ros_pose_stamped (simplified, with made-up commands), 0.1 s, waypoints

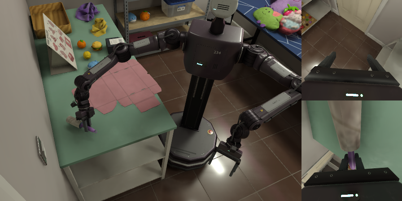R 564 -576 828, 48 29 -83, -88 20 -44, 20. L 619 183 926, 55 -15 -82, -27 -96 0, 100. Base. Camera 1248 -29 2015, -64 -17 -75, -30 95 4
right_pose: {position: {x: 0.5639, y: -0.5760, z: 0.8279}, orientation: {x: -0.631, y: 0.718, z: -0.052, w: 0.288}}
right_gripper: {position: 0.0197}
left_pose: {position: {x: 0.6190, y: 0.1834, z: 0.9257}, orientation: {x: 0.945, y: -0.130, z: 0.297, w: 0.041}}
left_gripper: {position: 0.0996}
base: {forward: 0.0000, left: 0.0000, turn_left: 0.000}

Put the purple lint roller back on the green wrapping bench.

right_pose: {position: {x: 0.5643, y: -0.5751, z: 0.8172}, orientation: {x: -0.642, y: 0.708, z: -0.050, w: 0.290}}
right_gripper: {position: 0.0003}
left_pose: {position: {x: 0.6188, y: 0.1835, z: 0.9260}, orientation: {x: 0.945, y: -0.132, z: 0.297, w: 0.039}}
base: {forward: 0.0001, left: 0.0001, turn_left: 0.000}
